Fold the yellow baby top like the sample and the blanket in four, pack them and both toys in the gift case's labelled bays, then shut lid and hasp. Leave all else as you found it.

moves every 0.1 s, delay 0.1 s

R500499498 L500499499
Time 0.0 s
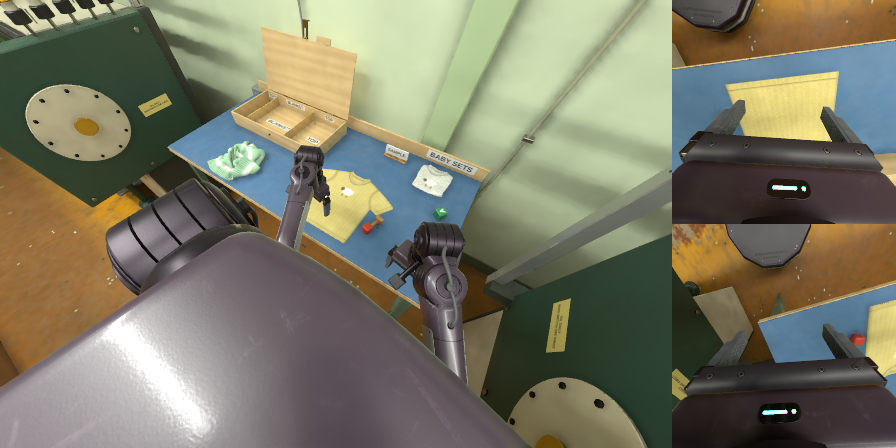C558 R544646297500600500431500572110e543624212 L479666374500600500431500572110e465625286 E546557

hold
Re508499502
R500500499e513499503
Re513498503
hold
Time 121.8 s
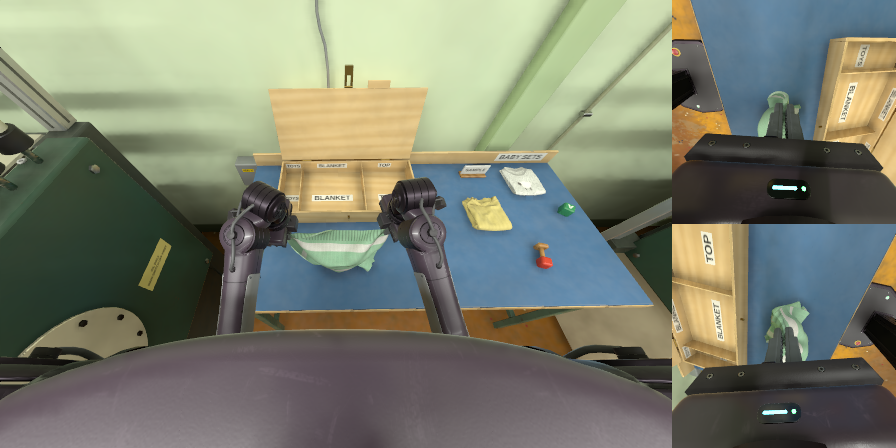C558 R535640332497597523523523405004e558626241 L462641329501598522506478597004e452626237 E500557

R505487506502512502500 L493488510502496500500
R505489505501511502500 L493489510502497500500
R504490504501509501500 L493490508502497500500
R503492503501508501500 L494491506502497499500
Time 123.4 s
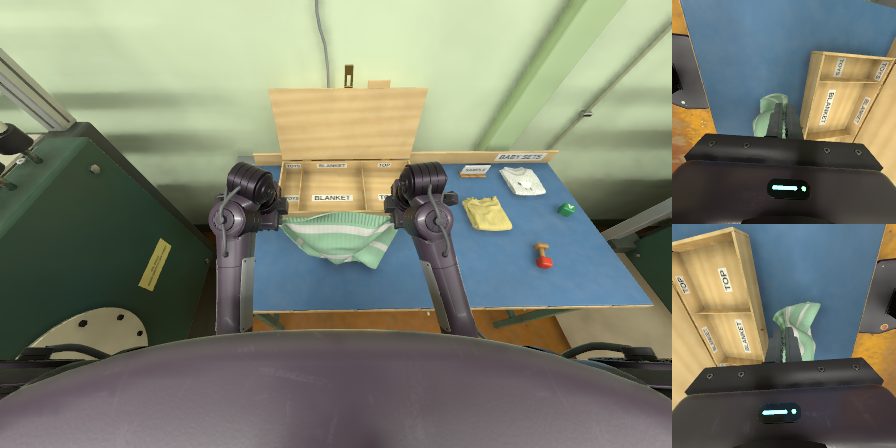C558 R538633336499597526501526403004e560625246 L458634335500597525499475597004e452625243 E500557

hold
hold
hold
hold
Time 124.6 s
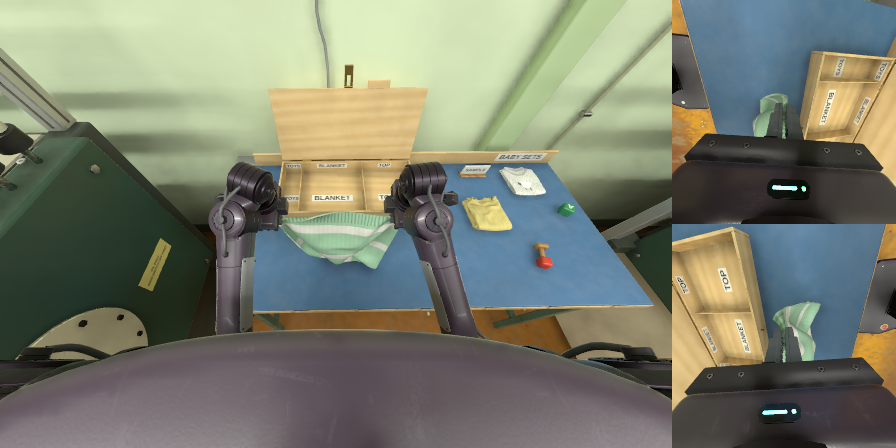C558 R538633336499597526501526403004e560625246 L458634335500597525499475597004e452625243 E500557

hold
hold
hold
hold
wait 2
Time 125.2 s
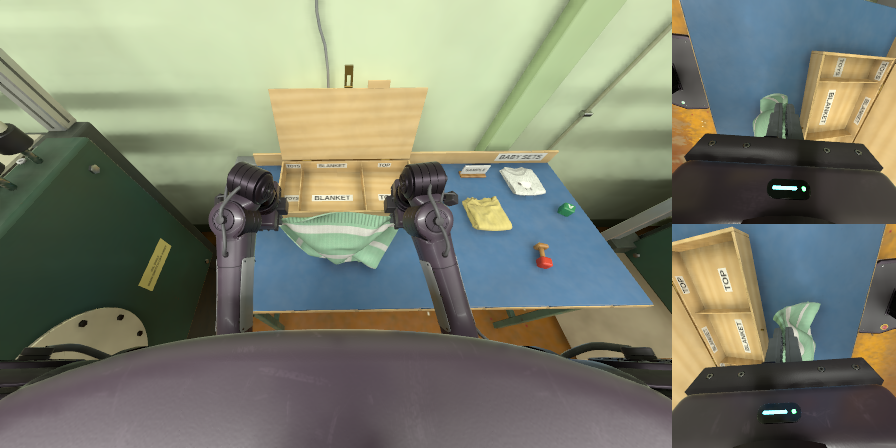C558 R538633336499597526501526403004e560625246 L458634335500597525499475597004e452625243 E500557

hold
hold
hold
hold
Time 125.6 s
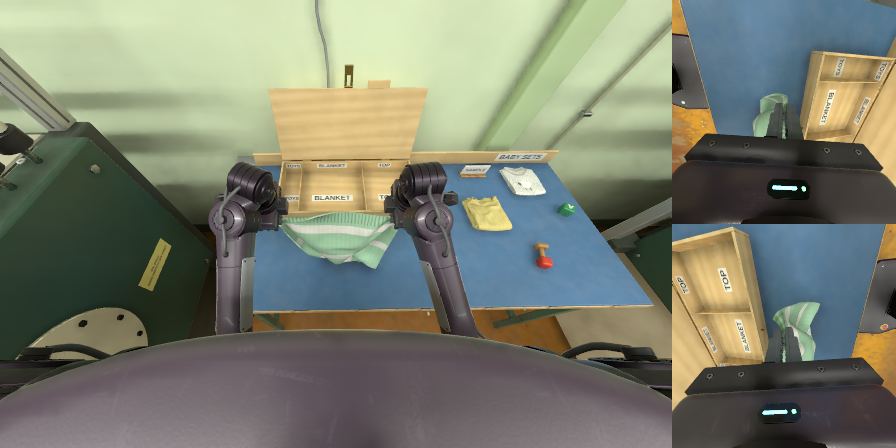C558 R538633336499597526501526403004e560625246 L458634335500597525499475597004e452625243 E500557

hold
hold
hold
hold
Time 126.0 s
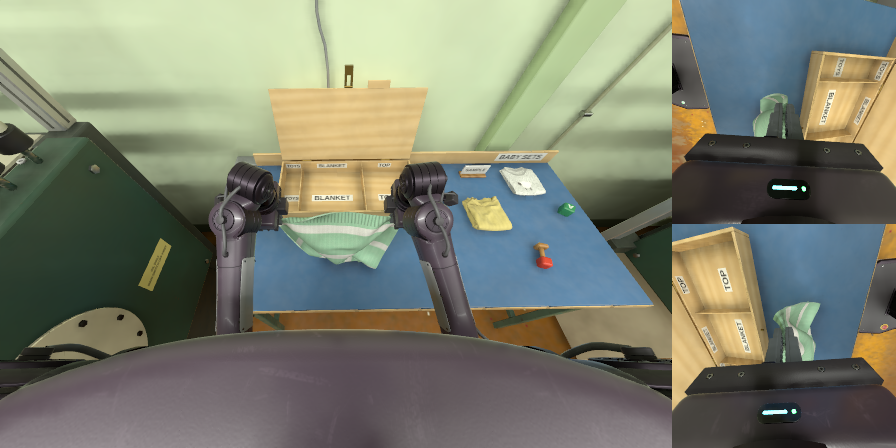C558 R538633336499597526501526403004e560625246 L458634335500597525499475597004e452625243 E500557

hold
hold
hold
hold
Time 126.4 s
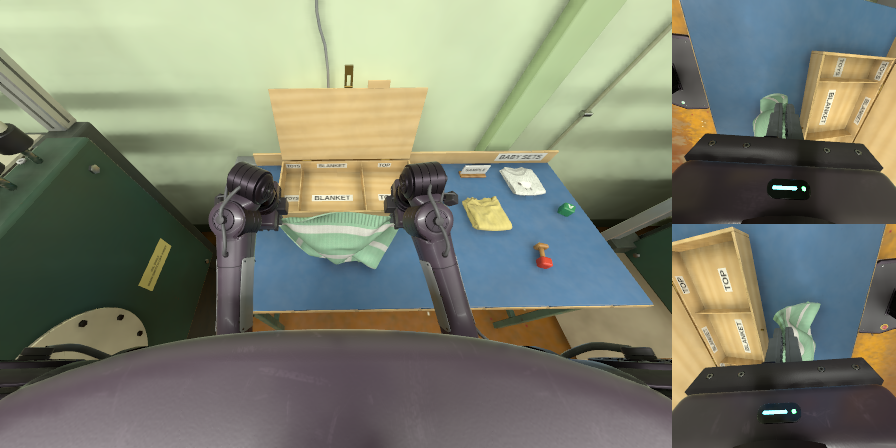C558 R538633336499597526501526403004e560625246 L458634335500597525499475597004e452625243 E500557

hold
R500494500502501500500 L500494501501500500500
R500489502504501500500 L499489503503500500500
R500486504504500500500 L499485504504499500500
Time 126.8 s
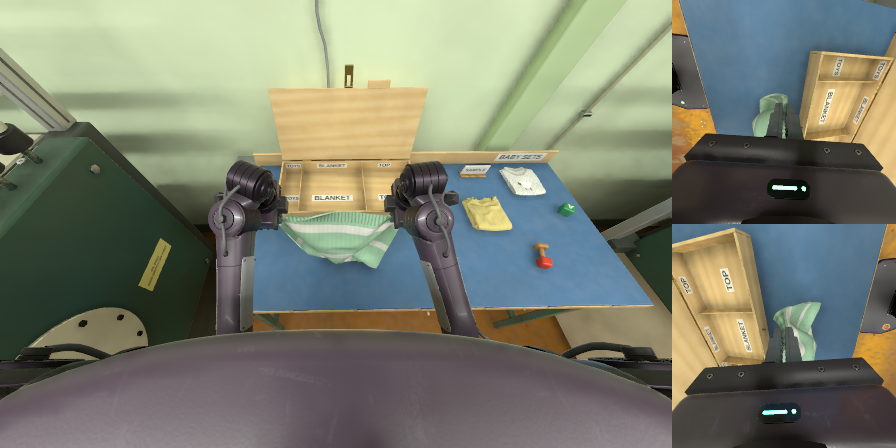C558 R538631336500596528500528404004e561625247 L458632336500596527499473596004e452625244 E500557

R500484504504500500500 L499484504505499500500
R500482505505500500500 L499482504505500500500
R501481505506500500500 L499480505506500500500
R501479506507501500500 L499479506507500500500
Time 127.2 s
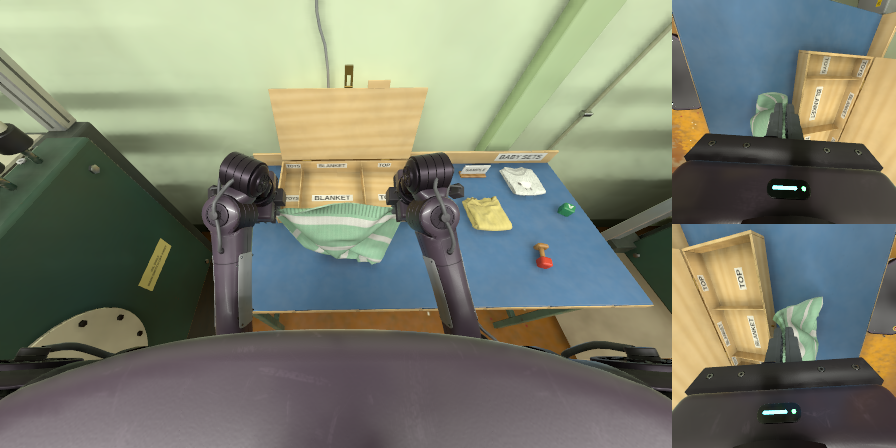C558 R539623339499594535501535406004e561624249 L458624338500594534499466594004e452624247 E500557

R501477506507501500500 L499478506507500500500
R501476507507500500500 L499476507507500500500
R500476507507500500500 L499475507507500500500
R500475507508500500500 L499474507507500500500
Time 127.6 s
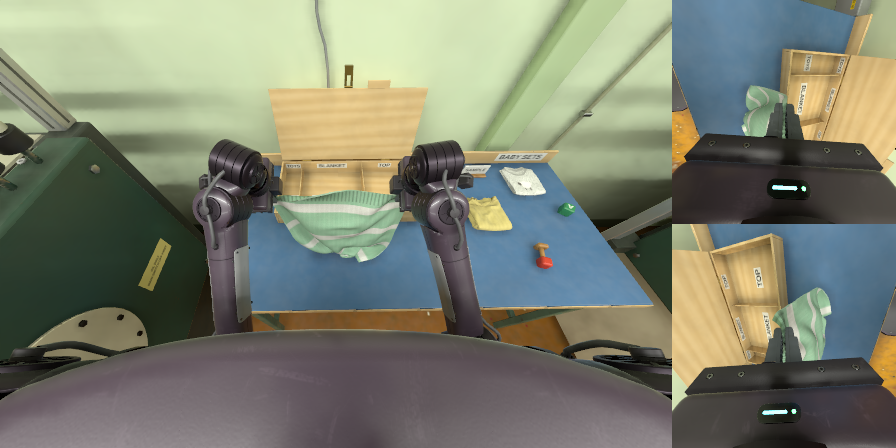C558 R539613342500590544500544410004e562623254 L457614342499590544499456590004e452624251 E500557

R500474507508500500500e505495513 L499474507508500500500
R501474507508500500500 L499474507508500500500
R501475507507500500500 L499474507508500500500
R501474507508500500500 L499474507508500500500
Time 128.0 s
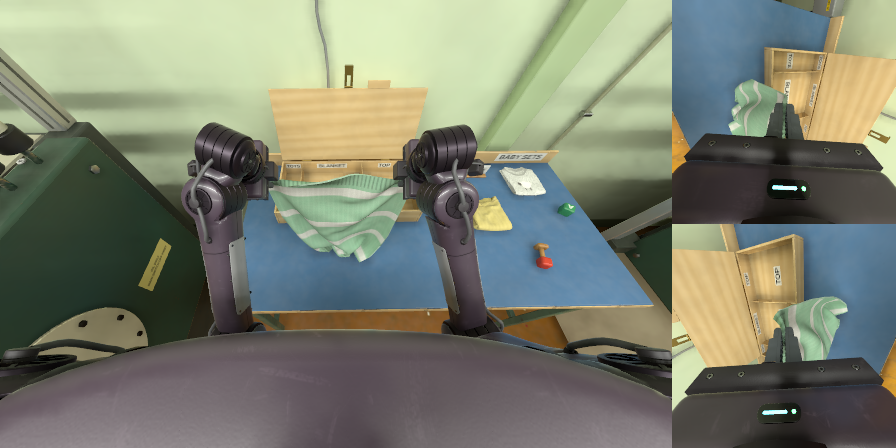C558 R539602346500584554500554416004e564622259 L457603345499585553499447585004e452622256 E500557

R500475507508500500500 L499474507508500500500
R500476506507500500500 L499475507507500500500
R501476506507500500500 L499476506507500500500
R501478506507500500500 L499478506507500500500
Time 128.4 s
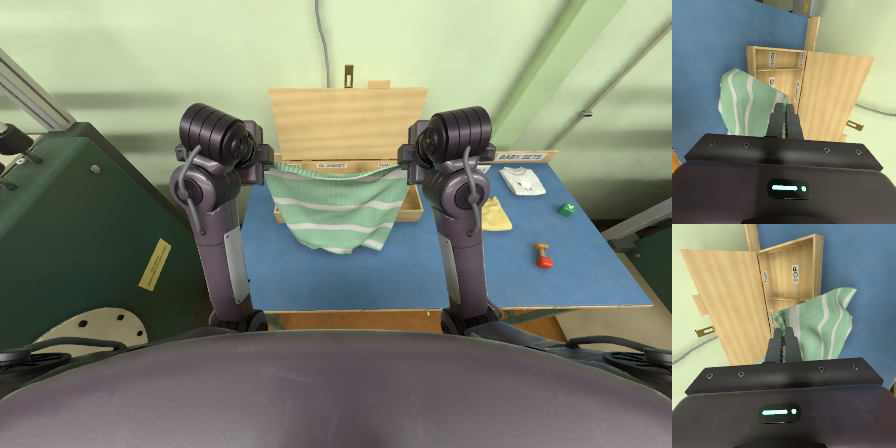C558 R539592349500578563500563422004e564620264 L456592349499578562499438578004e452620261 E500557

R500479505506500500500 L499479505506500500500
R500481504505500500500 L499481504505500500500
R500483504505500500500 L499483504505500500500
R500485503505500500500 L499485503505500500500
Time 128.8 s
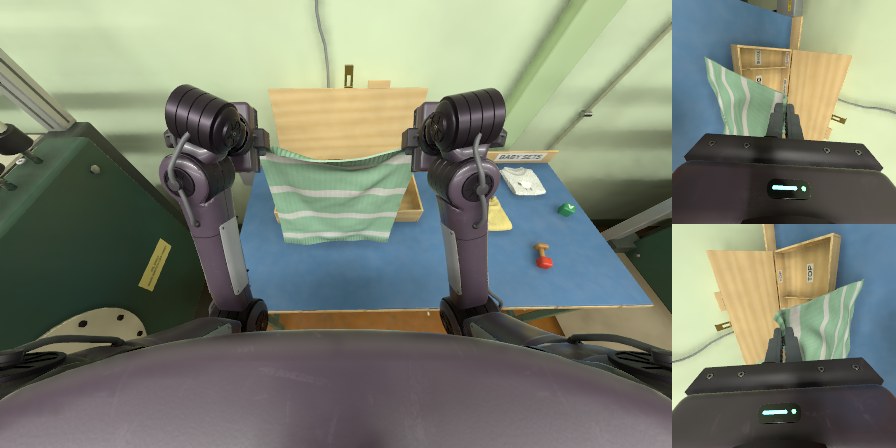C558 R540584352500573568501568427004e564618268 L456584351499573568500432573004e451619266 E500557

R500487502504500500500 L499487502504500500500
R500492500 L499492501
R500497499501500500500 L500497500501500500500
L500499499
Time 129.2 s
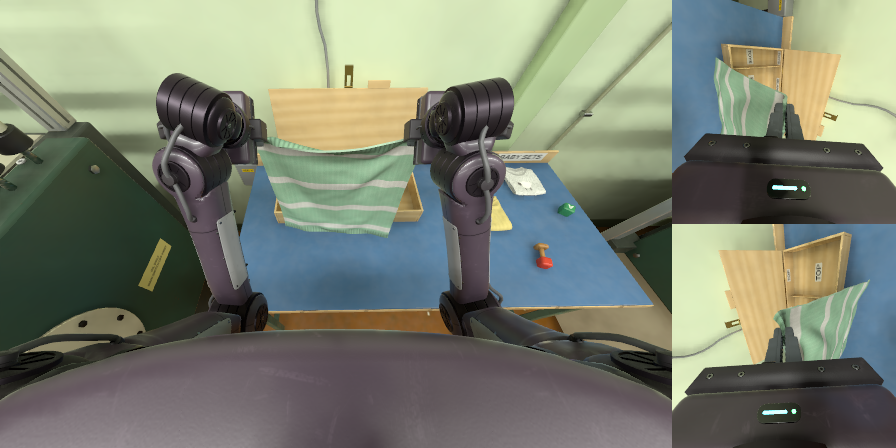C558 R540581353500571571500571429004e564617270 L456581352499571570500430571004e451618268 E500557

hold
hold
hold
hold
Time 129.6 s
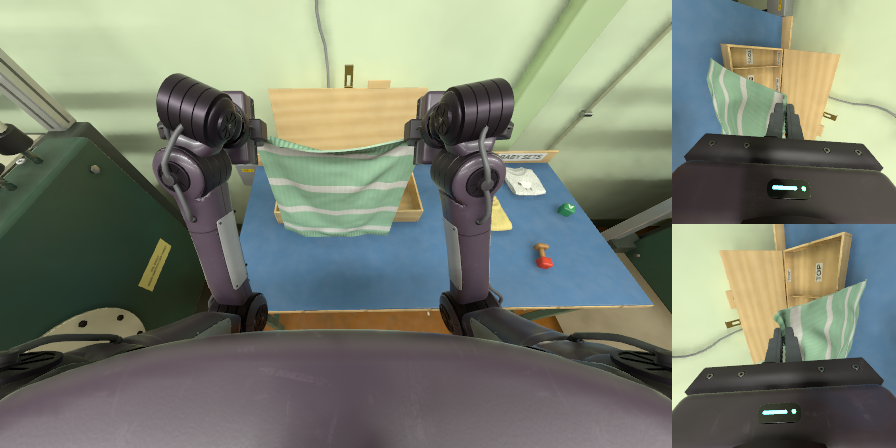C558 R540581353500571571500571429004e564617269 L456581352499571570500430571004e451618268 E500557

hold
hold
hold
R499499498
